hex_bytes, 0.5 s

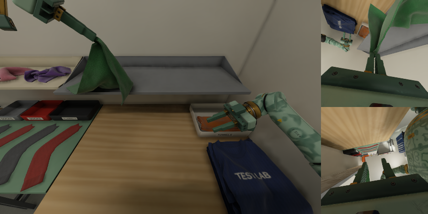R 209 328 282, -90 43 -10, 11 -1 -99, 41. L -200 40 367, 65 68 34, -38 -10 92, 5. Base. Head 0 40. Camera 611, 0 64 76, 100 0 0

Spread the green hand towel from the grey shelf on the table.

800800800800800800A1A67D5B092B8EE7488B2F00800800800800800
